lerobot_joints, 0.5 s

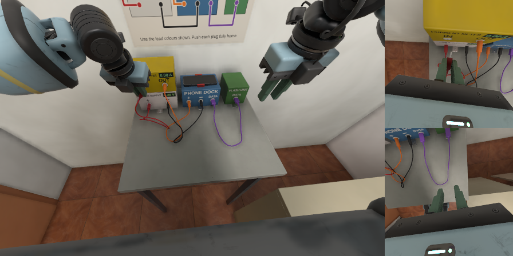R joints 152 51 -100 116 -76 89 -122, 475 -226 205, 18 1 -98, 10 -100 0, 26. L joints 129 33 -88 99 77 -82 57, 603 132 139, 39 -5 -92, -16 -99 -1, 11. Torso joints 332. Base. Head -5 52. Camera 213 -7 426, 61 -5 -79, -9 -100 0
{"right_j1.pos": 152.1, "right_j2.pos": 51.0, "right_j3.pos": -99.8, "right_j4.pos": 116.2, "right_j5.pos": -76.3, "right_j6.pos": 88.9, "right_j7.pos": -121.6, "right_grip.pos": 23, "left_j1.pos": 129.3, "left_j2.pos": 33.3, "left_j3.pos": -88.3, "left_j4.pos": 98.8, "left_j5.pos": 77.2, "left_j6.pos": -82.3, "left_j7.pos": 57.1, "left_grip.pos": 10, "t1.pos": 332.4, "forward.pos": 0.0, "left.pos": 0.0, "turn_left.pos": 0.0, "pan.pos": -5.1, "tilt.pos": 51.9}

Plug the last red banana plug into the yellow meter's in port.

{"right_j1.pos": 152.0, "right_j2.pos": 51.0, "right_j3.pos": -99.9, "right_j4.pos": 116.2, "right_j5.pos": -76.3, "right_j6.pos": 88.8, "right_j7.pos": -121.6, "right_grip.pos": 23, "left_j1.pos": 128.8, "left_j2.pos": 30.4, "left_j3.pos": -89.7, "left_j4.pos": 93.6, "left_j5.pos": 75.0, "left_j6.pos": -83.6, "left_j7.pos": 64.7, "left_grip.pos": 0, "t1.pos": 333.1, "forward.pos": 0.0, "left.pos": 0.0, "turn_left.pos": 0.0, "pan.pos": -5.1, "tilt.pos": 51.9}
